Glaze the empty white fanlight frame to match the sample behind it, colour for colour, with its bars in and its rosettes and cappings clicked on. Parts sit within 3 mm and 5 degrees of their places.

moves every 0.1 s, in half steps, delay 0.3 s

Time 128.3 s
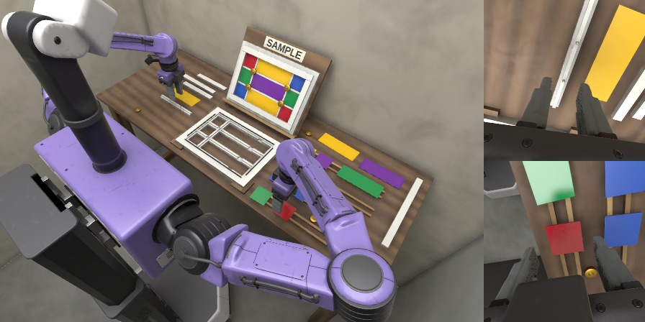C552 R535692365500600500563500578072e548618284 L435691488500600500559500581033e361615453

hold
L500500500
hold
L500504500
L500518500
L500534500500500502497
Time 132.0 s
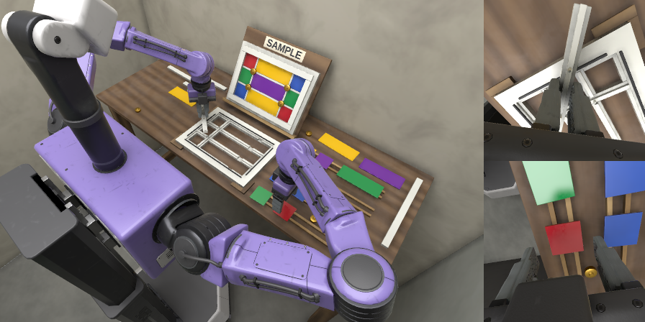C552 R535692365500600500563500578072e548618285 L469692456494600498599506510015e394607457

L591500415498556502500
L589500415500556502500
L589502413499556504500
R500500500 L589504413499554504500
L587510416499554504500e597528459
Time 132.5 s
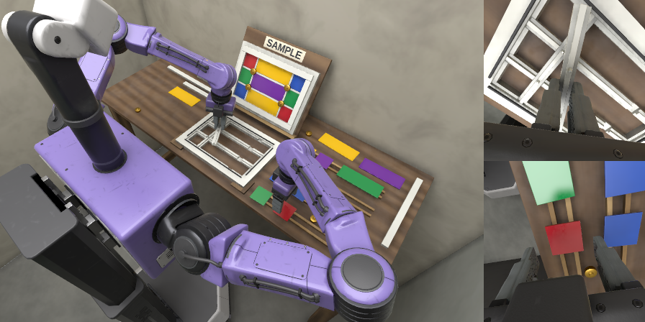C552 R535692365500600500563500578072e548618285 L488692439491600500595509470015e413609454

L582516422500550502500e591534458
L569528435500542500500e576538465
L552536451500532500500e560536471
L532532469500520500500e538528483
L517520485
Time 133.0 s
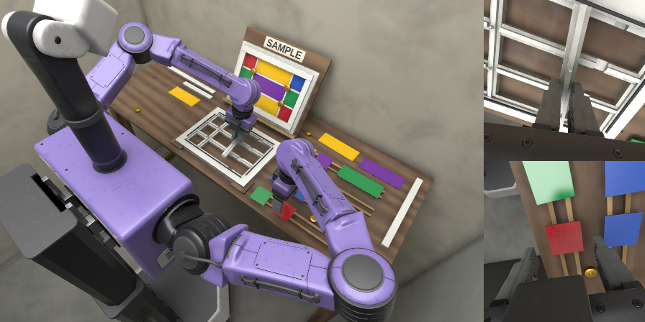C552 R535692365500600500563500578072e548618285 L502694425488599502582511444015e431613446

hold
hold
hold
hold
R500518500 L500508502502500500500
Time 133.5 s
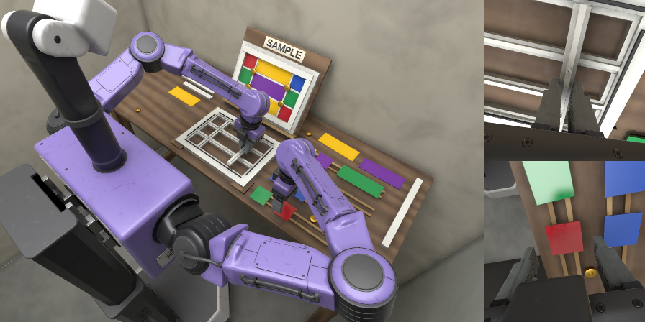C552 R535692365500600500563500578072e548618285 L506698421489599503577511437015e436617444

R500536502500502500497 L499516504
R500552502 L499522504502502498500
R500556502e510516510 L499524504
R498550502 L503518505
R498542500502500498500 L505512507502500500500
R498530500 L505508505505500497500
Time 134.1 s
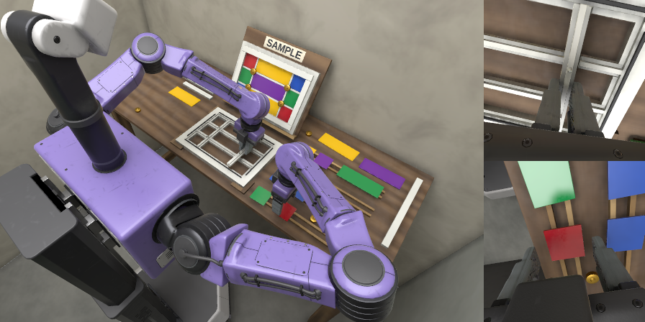C552 R535699365500600499564501577069e549619287 L506701422489599504576511436015e437618444

R500522500 L503508505507500495500
R500514500 L502510502
R502508502500500500460 L502508500505500497500
R500504500500500500460 L502506498
R500502500500500500460 L505506497500500498500
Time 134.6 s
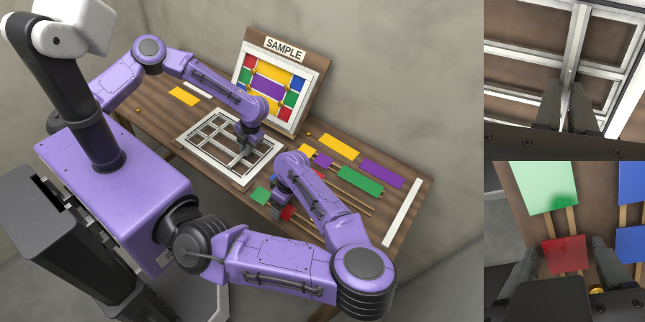C552 R535704365500600500564500577069e550621288 L506703422491599507576512437015e437618444

R500500500500500500490 L507508495497500495500
R500500500500500500490 L507510495494500491500
R500500500500500500490 L504512499492500488500
L502510500488500486500
L502512500490500488500
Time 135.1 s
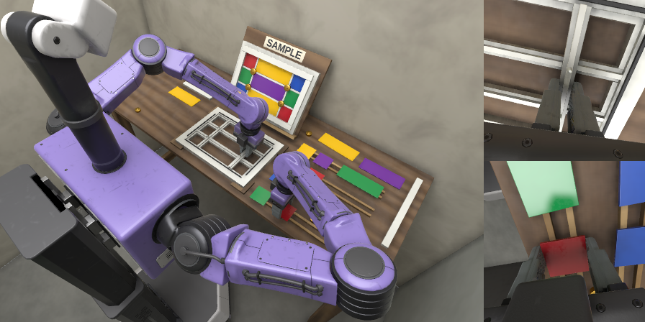C552 R535704365500600500564499577054e550621288 L507704422492599507577510437015e437619444

R502502498 L504512501492500490500
hold
hold
L502504502
hold
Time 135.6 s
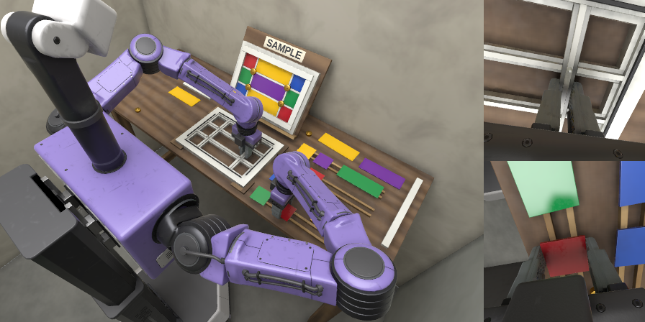C552 R535704365501600500564499577054e550621288 L507705422499600501577501436015e433620447

hold
hold
R500484502 L502504502502500500515
R497466506 L502502502
R484444521500500502500 L502500500
R464432542499500504500 L500488500
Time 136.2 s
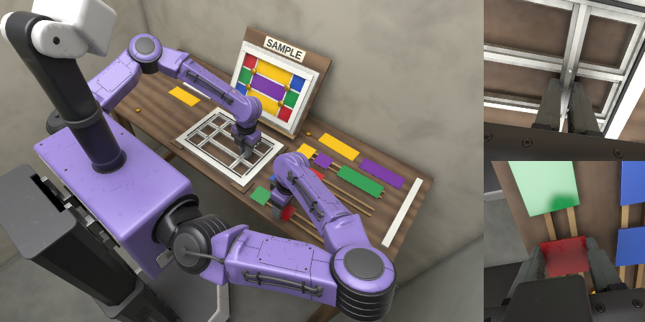C552 R535704365501600500564499577054e550621287 L507705422500600501577501436030e433620448

R440438570499500506500 L498468500
R422452593501500508500e499428616 L495448507500496500503e481476503
R409472609500500510500e495438637 L478432529498486500500e461464515
R399486616502500511500e489454645 L460428554498472500504e438458525
R395496617502500511500e482466649 L439440576498460500500e421458532
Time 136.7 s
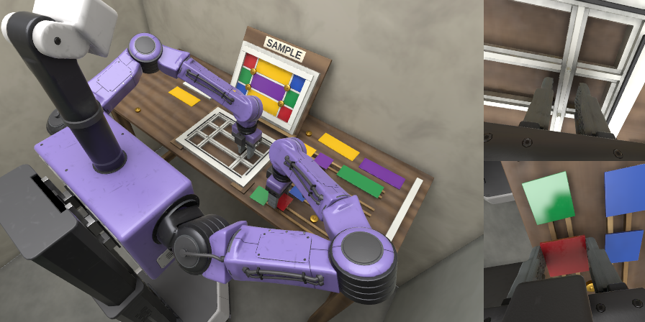C552 R528694373499600500564501577054e549611297 L507702422500600502577501436033e433619447

R395502619504500511500e477478646 L427458588500452500504e412466535
R398512613504500511500e469492643 L421478597500448500500
R407522607e470504629 L419490599500446500504
R423534585502500509500 L418496601500444502500
R444540563 L418498601500444502503
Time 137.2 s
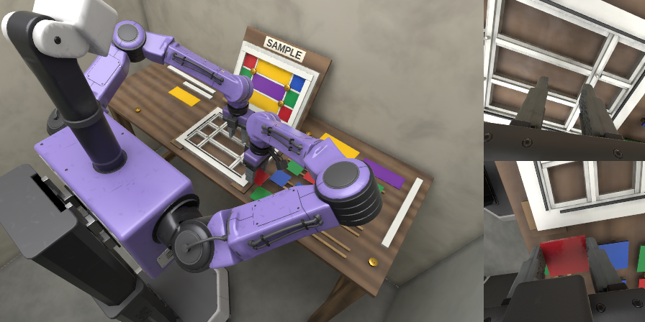C552 R511692394493600500564504577054e546604324 L497692434500600501590500455041e419612453

R467534537 L419500599500446502500
L421500599500446500504
L419500599500446500500e418502513
L419500599500446500504e421506512
L418500601500446502500e423508508
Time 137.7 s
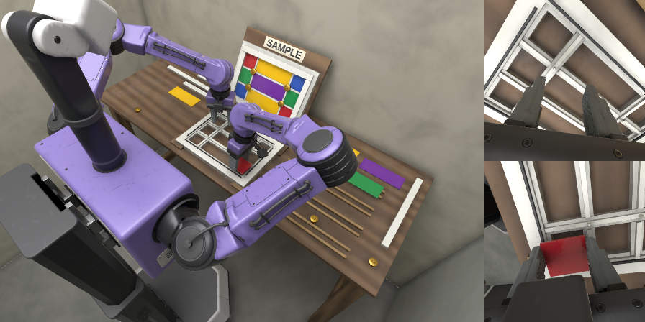C552 R500698406490599501563506577054e542606339 L482692453500600500599500489052e403610457

L418500601500446502504e428508505
L418500601500444500500e432510504
R500500500 L418500601500444500503e435510500
L419500599500446500500e441512499
L418500601500446500504e447512498
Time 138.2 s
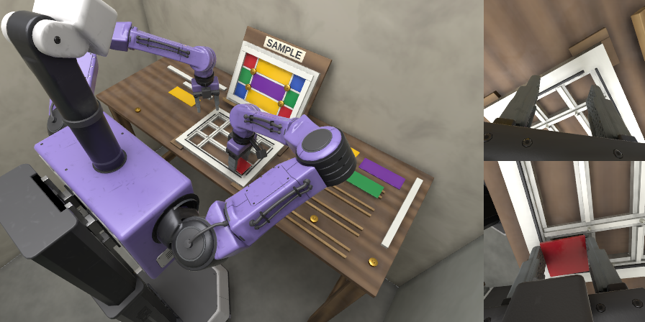C552 R500699406489599501564506577054e542607339 L467692472500600500597500524060e388611459

L420500601500446502500e453516499
L420500601502446502503e458514498
L421500597502448502500
L426500590502450500500
L435500577500458500500
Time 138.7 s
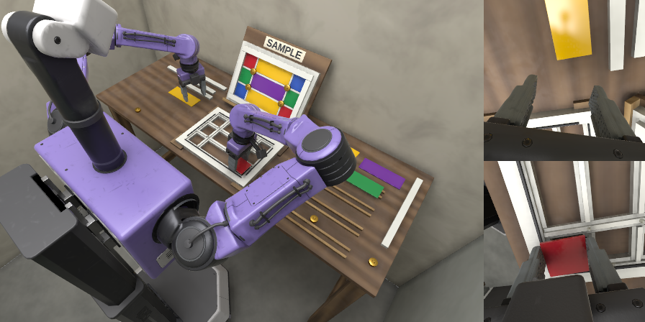C552 R500699406489599501564506577054e542607340 L451692492500600500581500558070e378614459

L448500562500466500500
L466500540500478500500
L481500523502488500503
hold
hold
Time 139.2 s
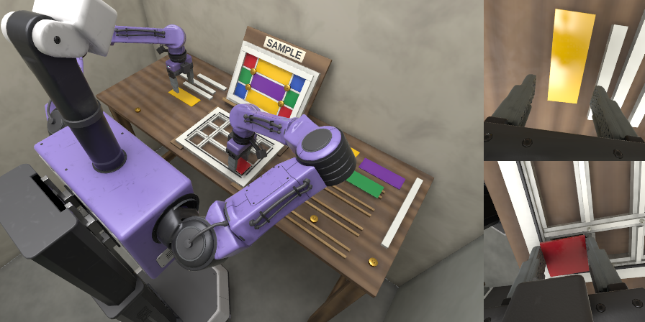C552 R500699406489599501564506577054e542607340 L441692505500600500565500576070e374615458

hold
hold
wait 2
R500506500 L500520498500500500497
R500512500502498500500 L500542500
R500516500 L500562500
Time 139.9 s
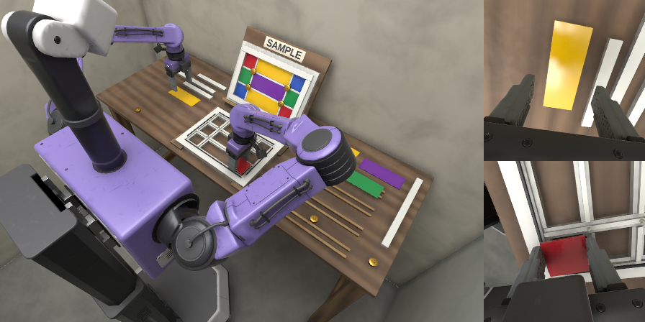C552 R500699406489599501564506577054e542607340 L440692505500600500564500577072e374615458

R502514502 L500566500
R506510501 L500560500498500500500
R508506501 L500550498
R508502499 L500538500
L500528500
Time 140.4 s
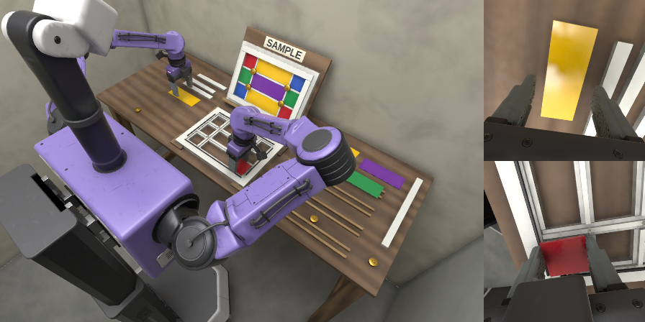C552 R500701406489599502563506578054e542608340 L440701505500600500564500577070e375618459

L500518500
R502500500500500500511 L500508500500500500460
L500502500500500500460
R502498500 L502500500500500500460
R500494500 L502500500500500500490
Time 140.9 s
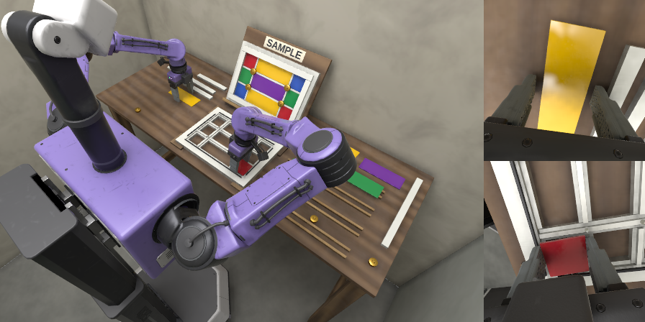C552 R501701406489599502563505578065e543608340 L440707505500600499564501577055e377620460

R500492500 L502500500500500500490
R500492500 L500500500500500500490
L500500500
hold
hold
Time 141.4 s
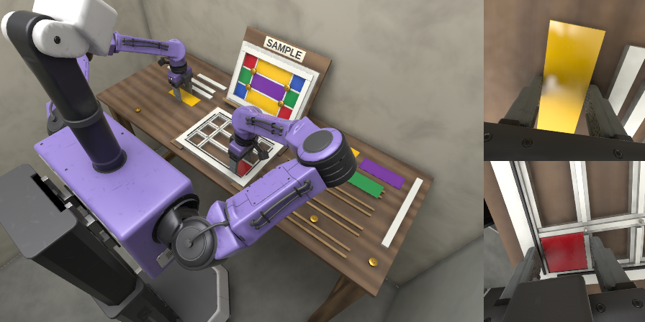C552 R501700406489599502563506578065e543608340 L440707506500600499564501577055e377620460

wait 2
R505476497 L500484500e492500499
R518456491500502498500 L503464496e489494496
R551448475499502496500 L515440484
R588456455499504494503e524490417 L532422467502500498500
R619472439498504491500e533502400 L560424442
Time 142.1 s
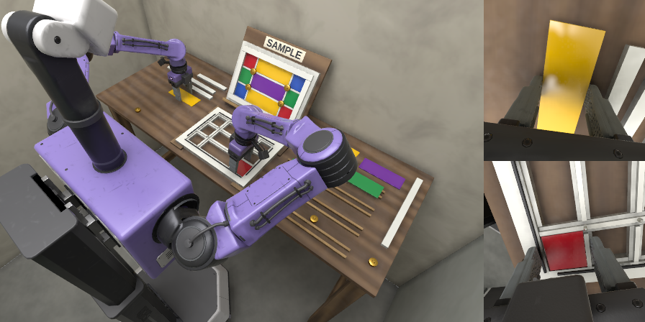C552 R502698406489599502563505577065e543607338 L440705506500600499564501577055e376620460

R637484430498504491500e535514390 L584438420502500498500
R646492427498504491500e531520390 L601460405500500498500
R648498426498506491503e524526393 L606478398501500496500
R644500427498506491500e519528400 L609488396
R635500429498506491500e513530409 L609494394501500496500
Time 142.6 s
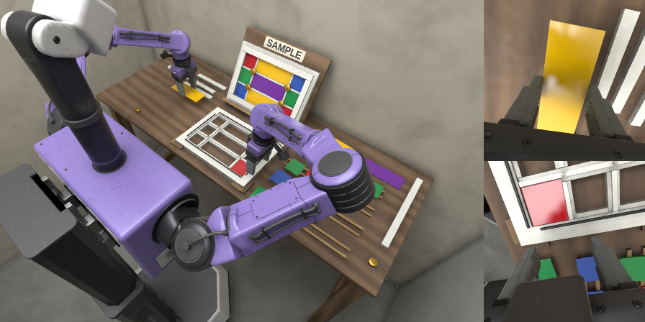C552 R522692396494600502565503576068e548607321 L451693496501600501564499577055e379613459

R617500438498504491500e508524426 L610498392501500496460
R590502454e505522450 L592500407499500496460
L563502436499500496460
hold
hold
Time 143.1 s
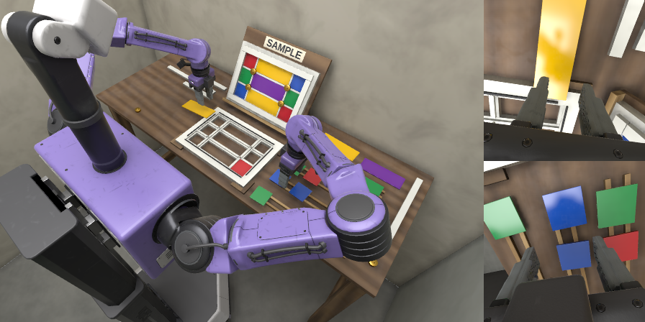C552 R547692384498600501568500574071e551612304 L472692475503600501564497577000e392608457

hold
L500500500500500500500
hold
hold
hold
